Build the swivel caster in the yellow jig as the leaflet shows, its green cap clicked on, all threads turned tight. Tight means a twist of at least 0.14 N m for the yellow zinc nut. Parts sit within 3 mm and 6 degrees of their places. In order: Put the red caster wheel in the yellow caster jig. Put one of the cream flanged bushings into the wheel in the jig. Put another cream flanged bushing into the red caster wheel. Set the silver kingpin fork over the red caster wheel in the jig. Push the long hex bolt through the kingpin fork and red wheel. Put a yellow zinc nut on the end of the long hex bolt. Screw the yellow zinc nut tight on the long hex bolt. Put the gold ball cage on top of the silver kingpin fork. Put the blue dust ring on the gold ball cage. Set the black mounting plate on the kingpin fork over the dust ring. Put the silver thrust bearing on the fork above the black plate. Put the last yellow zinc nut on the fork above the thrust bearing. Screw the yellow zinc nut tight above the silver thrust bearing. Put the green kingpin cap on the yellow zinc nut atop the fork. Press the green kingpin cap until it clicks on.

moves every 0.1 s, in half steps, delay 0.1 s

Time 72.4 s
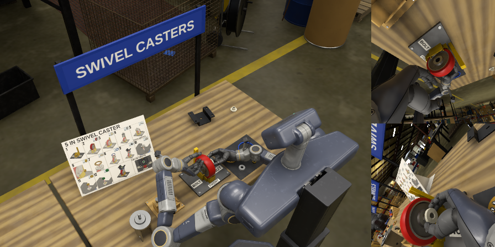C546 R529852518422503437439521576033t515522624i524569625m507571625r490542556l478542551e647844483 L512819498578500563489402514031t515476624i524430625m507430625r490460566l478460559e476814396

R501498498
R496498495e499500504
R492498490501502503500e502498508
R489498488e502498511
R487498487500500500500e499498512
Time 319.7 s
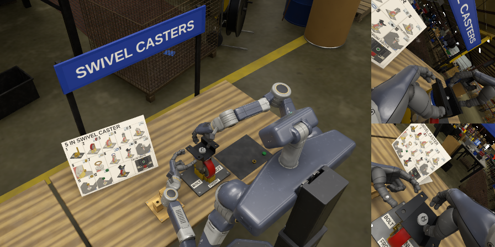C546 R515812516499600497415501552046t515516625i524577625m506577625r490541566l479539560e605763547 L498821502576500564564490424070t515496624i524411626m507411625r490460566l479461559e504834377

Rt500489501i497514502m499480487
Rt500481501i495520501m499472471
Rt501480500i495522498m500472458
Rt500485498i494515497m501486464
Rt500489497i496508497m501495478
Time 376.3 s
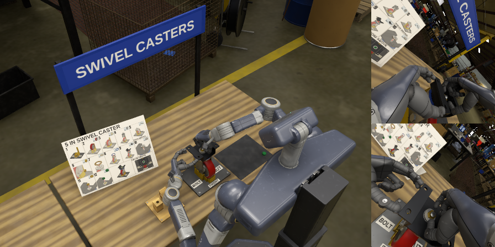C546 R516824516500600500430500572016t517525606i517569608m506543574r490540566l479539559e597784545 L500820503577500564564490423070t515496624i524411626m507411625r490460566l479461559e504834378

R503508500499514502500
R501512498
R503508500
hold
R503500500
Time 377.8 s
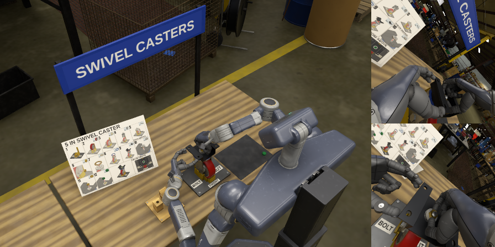C546 R516826517500600500435500576007t518530606i519561608m506543573r490540565l479539558e596784544 L500821503577500564564490423070t515496624i524411626m507411625r490460566l479461559e503834377

R503500500500502500500t501512495m500500497r500500497 Lt500499501
R503500500500516500500t501513494i502486492m500500497r500500497l501501498
R503500500500528500500m500500497l501501498 Lt501499500
R503500500500534500500m500500497r500500497l501501498
R503500500500536500500i503485491m500500497r500500497l500500498
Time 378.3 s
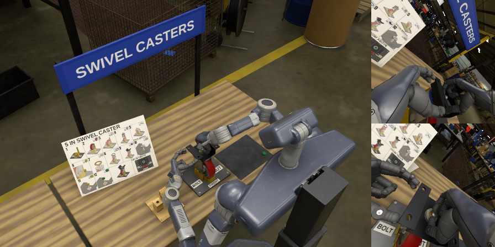C546 R516826516500600500448500586006t517531607i518561608m506543568r490540561l479540555e591784542 L500820503577500564564490423069t515495625i524411626m507411625r490460566l479461559e503834377

R504500498499536502500e467500484
R504502498499536502500m500500497r500501497l500500498e470488487
R504502498497534500500e470478487
R504502498497532500500e477474491 Lt500501500
R503502500499522502500t504513492i498487491m500501498r500501499l500501499
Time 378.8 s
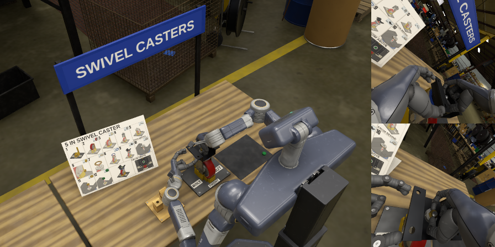C546 R516826516501600500478500597005t516531607i523560608m506544564r490540557l478541552e582780539 L500821503577499564563490423069t516495624i524411626m507411625r490460566l479461559e504834378

Lt499501500
hold
Rt505513492m500501500r500502499 Lt499502500
Rt504510494r500501500
Rt501503498i496497498
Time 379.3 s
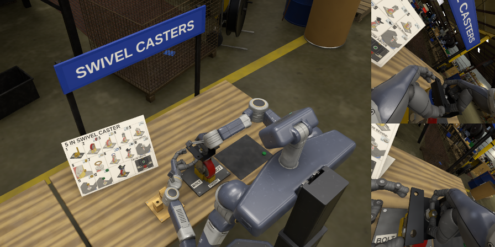C546 R516825516501600501481500598005t515532607i527558608m506545563r490542556l478542551e581779538 L500820503577500564563490423070t515496624i524411626m507411625r490460566l479461559e503834378

Rt500499500i500501500m500499500r500499501 Lt500501500
Rt500497501i501502500
Rt500496500i502503500
Rt500495500i502504500
Rt501493500i498508500m500499505r500499502l501498502
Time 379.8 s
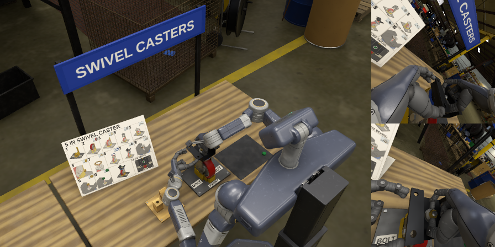C546 R516825516501600500482500598010t515528607i528562608m506544563r490541556l478542551e581779538 L500820503577500564564490423070t515496624i524411626m507411625r490460566l479461559e503834378

Rt501497499i493507500m500498507r500500507l501497503
Rt502499499i492504500m500499507r500500508l500498505
Ri493501500m500500506r500500508
Rm500501505r500500506l501500503 Lt500499500
R505500503t500501500r500501507l501500502e505490503
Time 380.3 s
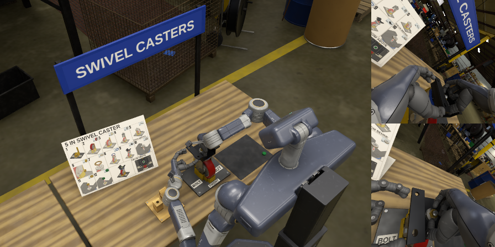C546 R516825516500600501482499598016t517525607i519569608m506543572r490538564l478539557e581779538 L500820503577500564564490423070t515496624i524411626m507411625r490460566l479461559e503834378

R505496503i498500500r500502506e505482503
R503494502r499503506l500500502e505480506
R503490500e505480503 Le496504499
Rr500501500e503488502
R503494500r500501498
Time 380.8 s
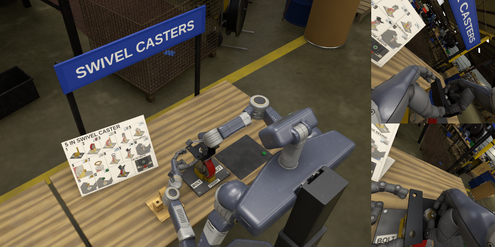C546 R516823516500600500482500598016t517525607i517569608m506543574r490541571l479539559e582774539 L500820503577500564564490423070t515496624i524411626m507411625r490460566l479461559e503833377

Rr500500497
hold
R503500500500496500500r500500498
R501498498500484500500r500499498e513474506
R502498501500470500500e527466514
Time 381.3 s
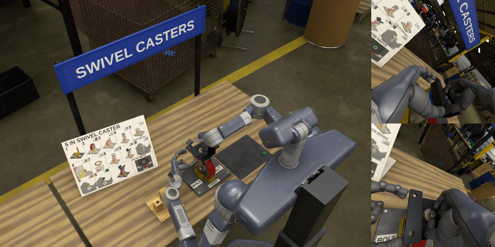C546 R516824516500600500476500597015t517526607i517569608m506543574r490541568l479539559e583772539 L500821503577500564564490423070t515496624i524411626m507411625r490460566l479461559e504834377

R502498501500458500500
R504502501499452502500r500499499e547492520
R503508500499464502500
R503512500500482500500t501504500i501495500
R501510498t501505500
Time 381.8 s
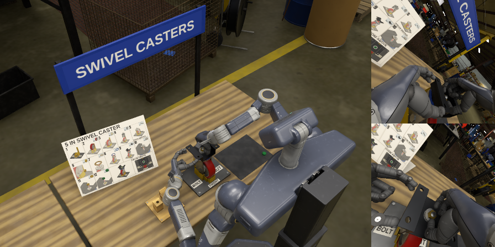C546 R516825516500600500446500584015t517526607i517568608m506543574r490540566l479539559e592770543 L500820503577500564564490423070t515496624i524411626m507411625r490460566l479461559e503834377

Ri500494500
R503502500499500502500i500494500
Rt499497500i500495500
hold
Rt500504498i501495497m500500499r500501499l500500499
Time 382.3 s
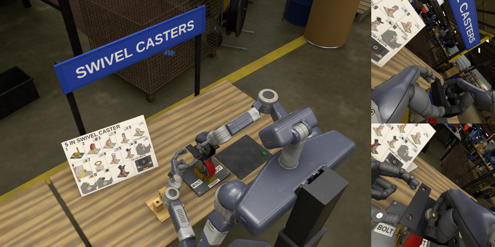C546 R516826516500600500445500584009t517528607i518561609m506543574r490540566l479539559e592770544 L500820503577500564564490423069t515496624i524411626m507411625r490460566l479461559e503834377

Rt501511495i502490493m500500497r500500497l501501498
Rt502516493i503486491l501500497
Rt502513494m500500497r500500497l501501497
R504500501500502500500t502515493i503484491m500500497r500500497 Lt501500500
R504500501500516500500m500500497r500500497l500500498
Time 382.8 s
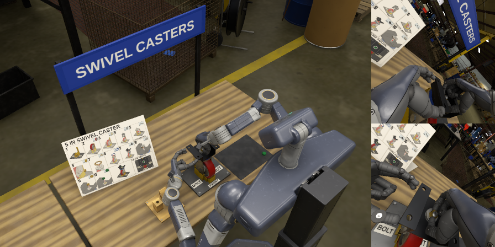C546 R516826516500600500446500584006t518531606i519560608m507543570r490540562l479540556e592770543 L500820503577500564564490423069t515495624i524411626m507411625r490460566l479461559e503834377

R503502500500532500500m500500497r500500497l500500498
R501502498500538500500m500500497l500500498
R501502498499538502500m500500497r500501497l500501498 Lt500501500
R503502500499538502500e467494482
R504504498499540502500m500500497r500501498l500501498e468472480
